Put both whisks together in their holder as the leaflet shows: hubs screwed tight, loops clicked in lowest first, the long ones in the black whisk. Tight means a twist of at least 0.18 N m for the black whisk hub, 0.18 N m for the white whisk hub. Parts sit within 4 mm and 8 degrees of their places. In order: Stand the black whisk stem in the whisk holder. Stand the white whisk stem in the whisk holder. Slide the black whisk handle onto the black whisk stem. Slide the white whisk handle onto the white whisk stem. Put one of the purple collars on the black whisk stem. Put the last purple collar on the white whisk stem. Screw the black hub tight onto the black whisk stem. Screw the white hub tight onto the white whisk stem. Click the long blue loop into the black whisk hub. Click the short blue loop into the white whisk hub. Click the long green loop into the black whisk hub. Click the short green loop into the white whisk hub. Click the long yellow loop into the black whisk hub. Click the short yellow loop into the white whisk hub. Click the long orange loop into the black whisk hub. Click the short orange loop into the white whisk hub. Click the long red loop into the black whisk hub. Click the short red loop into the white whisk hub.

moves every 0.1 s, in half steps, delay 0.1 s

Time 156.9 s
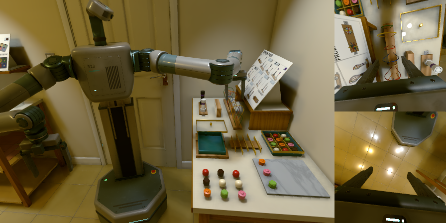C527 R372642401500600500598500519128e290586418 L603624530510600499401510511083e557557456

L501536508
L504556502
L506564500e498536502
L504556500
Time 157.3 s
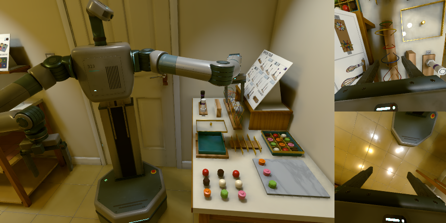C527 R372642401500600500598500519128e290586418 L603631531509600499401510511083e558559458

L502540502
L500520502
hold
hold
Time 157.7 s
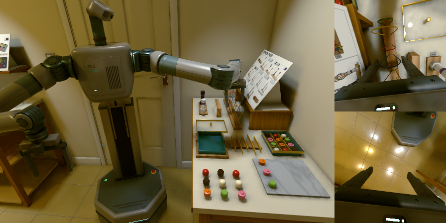C527 R372642401500600500598500519128e290586418 L604638531509600499401509511083e558564458

L498498500500500500460
L498498500500500500460
L498498500500500500460
L498498502500500500490
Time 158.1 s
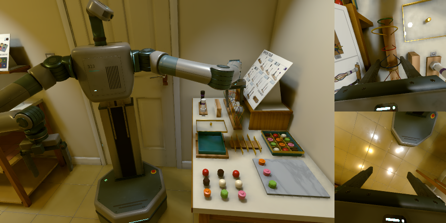C527 R372642401500600500598500519128e290586418 L604638531509600499401509511073e558564458

L498498502498500500490
L498498502498500500490
hold
hold
hold
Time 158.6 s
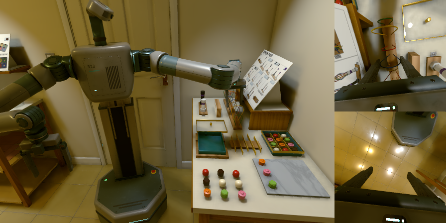C527 R372642401500600500598500519128e290586418 L604638531509600498401510511073e558564459

hold
L498474502
L498446504
L498408504
L498384506500502498500
L489376513500508500500
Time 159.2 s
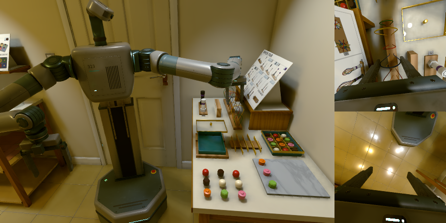C527 R372642401500600500598500519128e290586418 L604631531509600498401510511073e558560458

L478386527500516500500
L463418544500528500500
L452450557502538500500
L445476566502546500500
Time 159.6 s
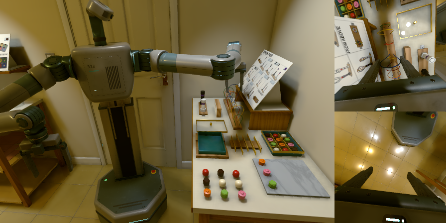C527 R372642401500600500598500519128e290586418 L601611535510599498402510519073e560552460

L443486568502548500500
L443490570502546500500
L443490570502546500500e525466548
L443492568502546498500e525466552
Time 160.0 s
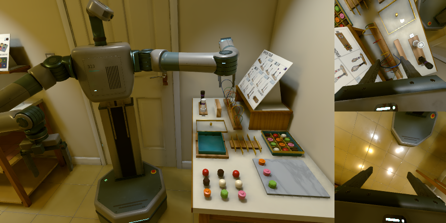C527 R372642401500600500598500519128e290586418 L592608546510599496412510546073e565550468

L441494568502548498500e524468556
L441496568502548498500e524488556
L443496568502546500500e526498564
L443496568502546500500
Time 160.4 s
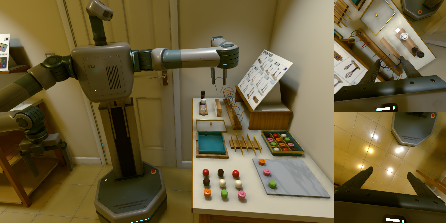C527 R372642401500600500598500519128e290586418 L582607558510599495428511569073e569545478

L443496568502546498500
L441500568502546498500
L441500568502548498500
L443502568502548498500
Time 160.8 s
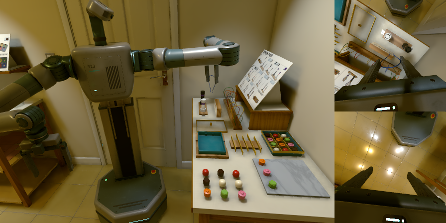C527 R372642401500600500598500519128e290586418 L573607570509599493450511586073e574545491

L445502566500546498500
L452504557500538498500
L461502543500530498500
L476502526
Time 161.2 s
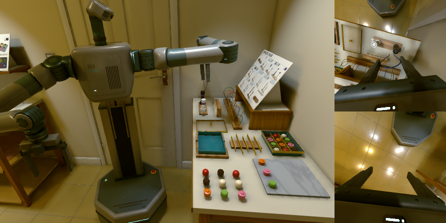C527 R372642401500600500598500519128e290586418 L564607581508599491476511596073e577545505

L487498511502508500500
L496498504
hold
hold
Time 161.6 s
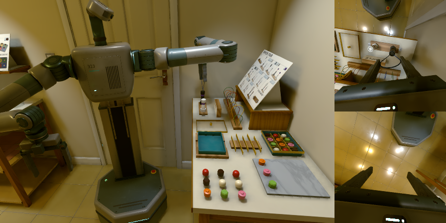C527 R372642401500600500598500519128e290586418 L561608584508599491483510598073e577545509

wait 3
L498498502
hold
hold
L498502504
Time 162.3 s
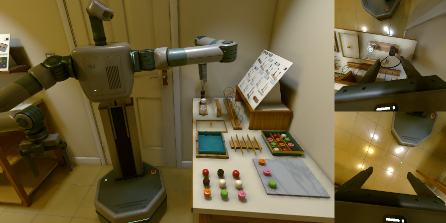C527 R372642401500600500598500519128e290586418 L561608584508599491483510598073e577545509

L500508504
L500514504
L498516502
L498510502
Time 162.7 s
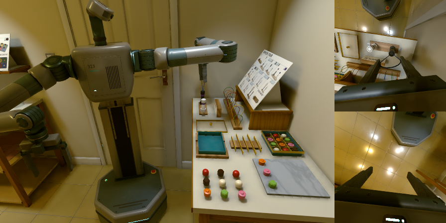C527 R372642401500600500598500519128e290586418 L561610584508599491483510598073e577545509

hold
L498500502
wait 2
L498506502
L498516502
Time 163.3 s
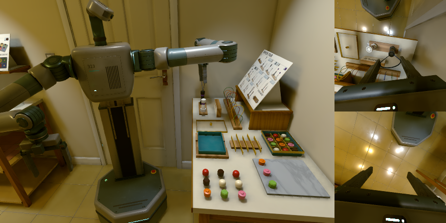C527 R372642401500600500598500519128e290586418 L561611584508599491483510598073e577545509

L498522502
L498522502
L498522502
L500520502
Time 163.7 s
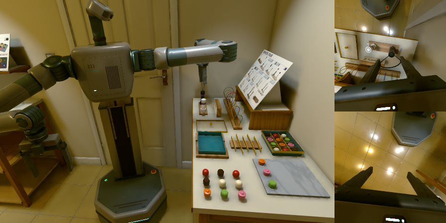C527 R372642401500600500598500519128e290586418 L561612584508599491484510598073e577545509

L500508502
L500496502
L500488502
L498482502
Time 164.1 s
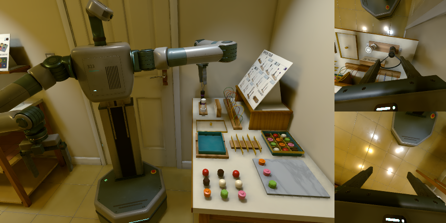C527 R372642401500600500598500519128e290586418 L561613584508599491483510598073e577545509

L498482502
hold
hold
hold
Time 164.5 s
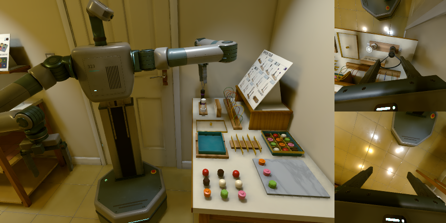C527 R372642401500600500598500519128e290586418 L561611584508599491483510598073e577545509

L498508504
L498516504
L498516502
L498506502500500500510
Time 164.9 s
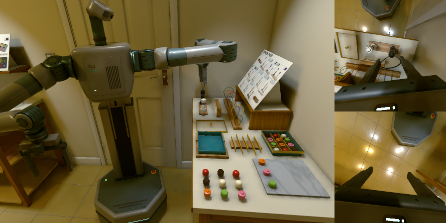C527 R372642401500600500598500519128e290586418 L561613584508599491483510598073e577545509

L498500502500500500509
L498500502
hold
L496496502
L496476504
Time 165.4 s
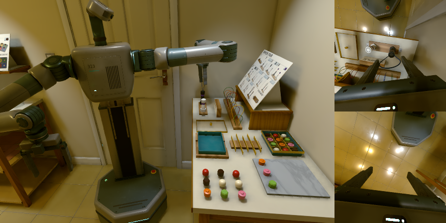C527 R372642401500600500598500519128e290586418 L561613584507599491483510598082e577545509

L494450506
L493414510
L493392510500496500500e499474512
L510400505500486500500e496456498
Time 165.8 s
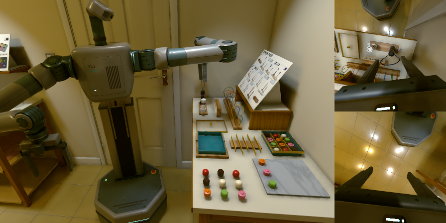C527 R372642401500600500598500519128e290586418 L561606585507599491483510598082e578545510

L530426496500472500500e492440477
L549460489502462502500e489448459
L557482488502456504480e487452453
L559498488502456504500
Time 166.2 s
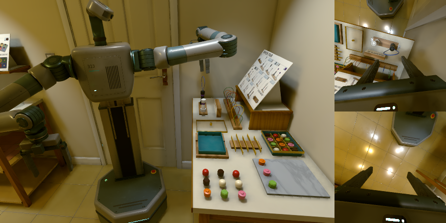C527 R372642401500600500598500519128e290586418 L565592585508599493470509595082e576537508

L559504488502454502500
L559510488502454502500
L559514488502454502500
L557520486502456504500
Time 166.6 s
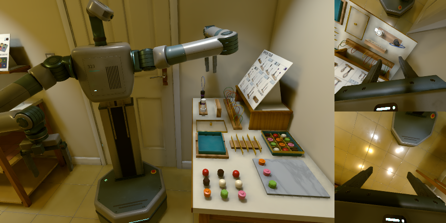C527 R372642401500600500598500519128e290586418 L576593582507600496445507583062e575534502

L557526486502456504500
L557536488502454504500
L559544486500454502500
L559556486500454502500
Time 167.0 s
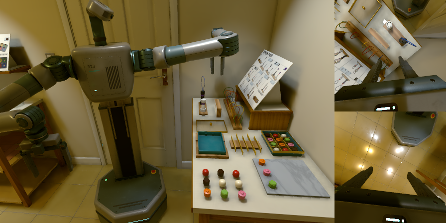C527 R372642401500600500598500519128e290586418 L586597580504600499425504566062e574535497

L557566486500454502500
L557574486500454502500
L557578486500454502500
L557582486500456504500
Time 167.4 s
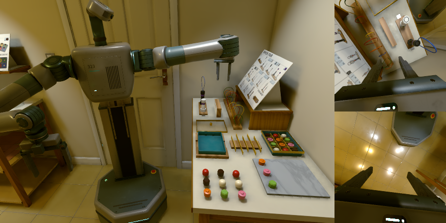C527 R372642401500600500598500519128e290586418 L597609577502600500409502542062e574538496

L555590486500458504500
L545602489500466502500
L531612492500474500500
L514608497
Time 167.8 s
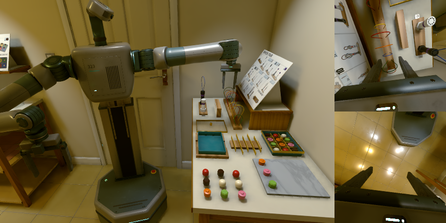C527 R372642401500600500598500519128e290586418 L607625574499600500402499518062e575542498

L504596498
L500574500
L498556500500500498500
L498532502
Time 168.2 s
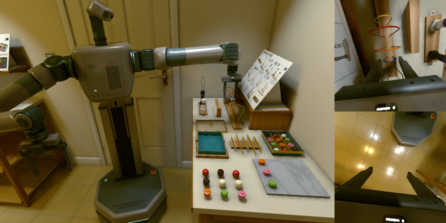C527 R372642401500600500598500519128e290586418 L609642573499600499401499512062e576546502

L498514502
hold
hold
hold
L498498500500500500460
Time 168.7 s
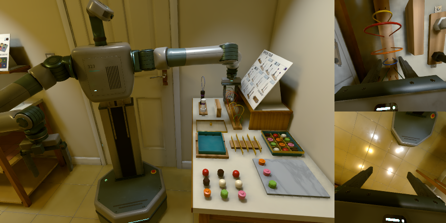C527 R372642401500600500598500519128e290586418 L609647574500600500401500512062e577547503

L498498500500500500460
L498498500500500500460
L498498502500500500490
L498498502500500500490
L498498502500500500490
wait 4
L498474500
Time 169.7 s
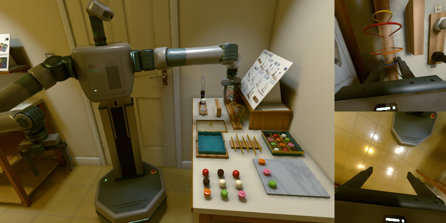C527 R372642401500600500598500519128e290586418 L609647573500600500401500512052e577547503

L498446500
L498406500
L496380500
L492366499498504500500
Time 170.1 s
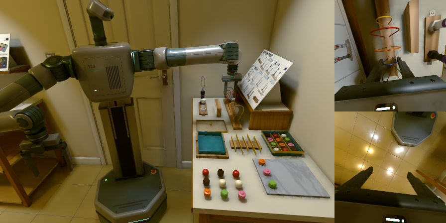C527 R372642401500600500598500519128e290586418 L609637573500600500401500512052e576545500

L484364497498510500500
L467376490498522500500
L447392484498534502500
L435422478498544502500
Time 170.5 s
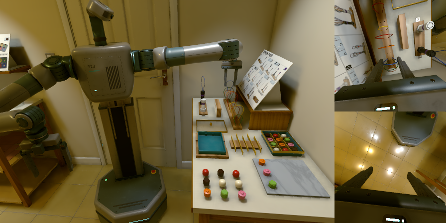C527 R372642401500600500598500519128e290586418 L606614572501600500402501520052e575541495

L430448475498548502500
L430472475498548502500
L429482477498548502500
L429488477498548504500
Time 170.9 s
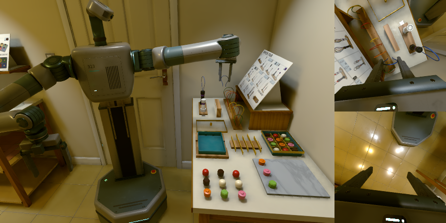C527 R372642401500600500598500519128e290586418 L594606568500600499411501546052e572536488

L431490477498548504500
L431494477498548502500
L429496477498546502500
L429508477498546502500
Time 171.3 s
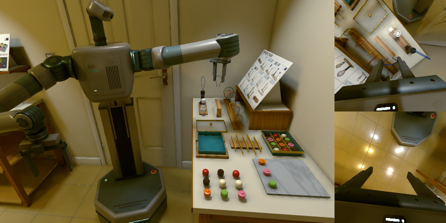C527 R372642401500600500598500519128e290586418 L582604563499600498429501570052e570534483

L430520475500546504500
L432538475500548504500
L431548477500548502500
L431554477500548502500
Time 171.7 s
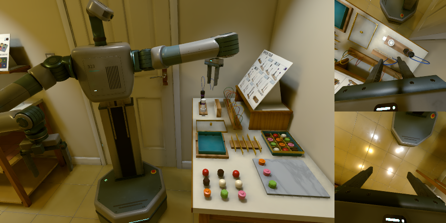C527 R372642401500600500598500519128e290586418 L571609559497600498451500587052e567532478

L431554477500546502500
L441548480500540502500
L453536485500530502500
L472520492500518502500
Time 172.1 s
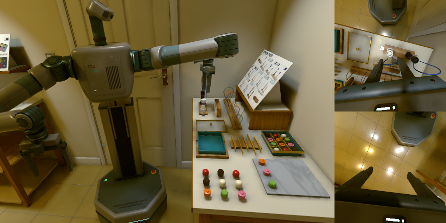C527 R372642401500600500598500519128e290586418 L560618555496600499476500597052e566532474

L486508499
hold
hold
hold
L498504502500496500500
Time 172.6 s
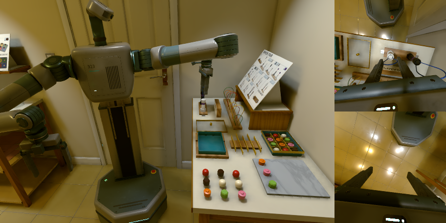C527 R372642401500600500598500519128e290586418 L558620554495600499481500598052e566533474

L498510504500494500500
L498516504500494500500
L500516504
L500512502
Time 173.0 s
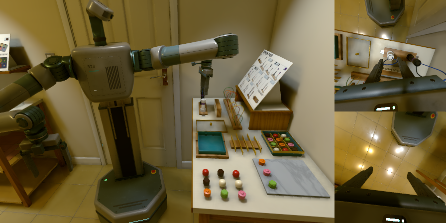C527 R372642401500600500598500519128e290586418 L557622555495600499479500598052e566533474

hold
hold
hold
L498508502
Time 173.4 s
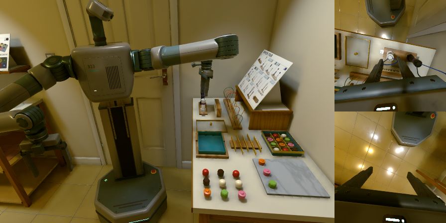C527 R372642401500600500598500519128e290586418 L558623555495600499478500598052e566534474

L498516502
L498524502
L498522502
L498520500
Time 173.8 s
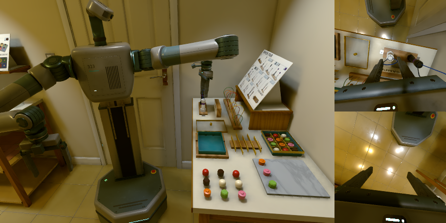C527 R372642401500600500598500519128e290586418 L558625555495600499478500598052e567534475

L500518500
L500506500498500500500
L500494500
L500486500
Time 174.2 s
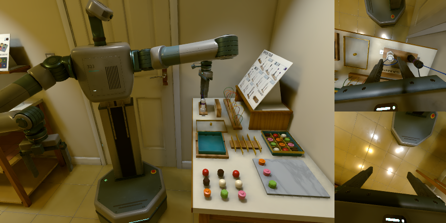C527 R372642401500600500598500519128e290586418 L557626555495600500478499598052e567534475

L498480500
L498482502
hold
hold
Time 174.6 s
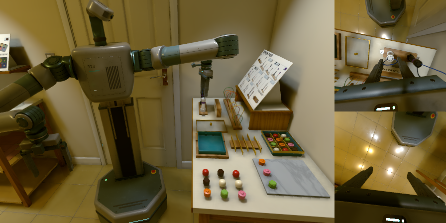C527 R372642401500600500598500519128e290586418 L558624555495600499478500598052e566534475

hold
L498506500
L498514500
L498514500
L498508502500500500510
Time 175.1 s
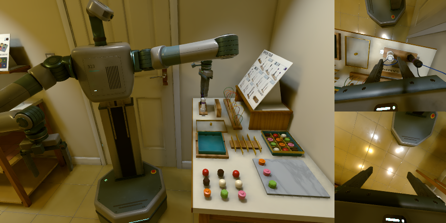C527 R372642401500600500598500519128e290586418 L558625555495600499478500598052e566534475

hold
L498498502
hold
L498494502
L500476502
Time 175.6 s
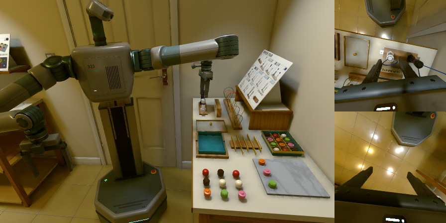C527 R372642401500600500598500519128e290586418 L558626555495600499478500598062e567534475

L500450502
L502414502
L506386504498496500500
L519374513498486498500
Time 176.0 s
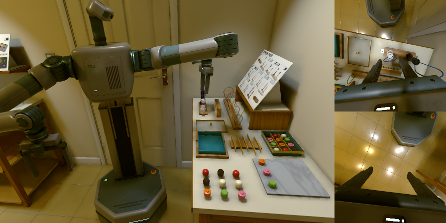C527 R372642401500600500598500519128e290586418 L558616555495600499478500598062e566532474

L535378522496474498500
L548406533496464498500
L558438538496458498521
L563468540496454498500
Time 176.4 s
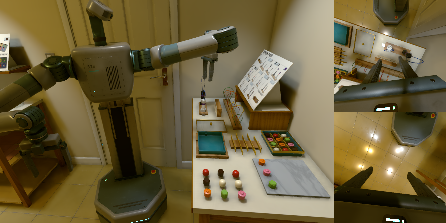C527 R372642401500600500598500519128e290586418 L564597558497600497463501593062e565526476

L565486540496454498500e523516544
L565494540496454496500
L565498540498454496500
L563498540498454494500
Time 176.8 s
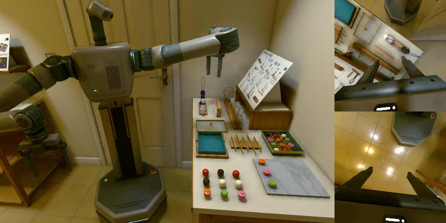C527 R372642401500600500598500519128e290586418 L576594565499600495439503579083e569528484

L563502540498454494500
L563520540498454494500
L565544540498454494500
L565566540500454494500
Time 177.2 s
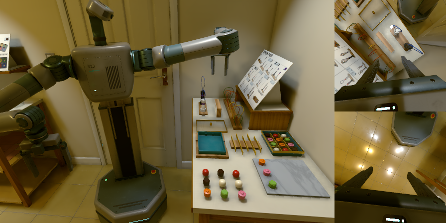C527 R372642401500600500598500519128e290586418 L587596572503600494420506559083e572531492

L565576542500454494500
L563582540500454494500
L563584542500454494500
L563586542502454494500
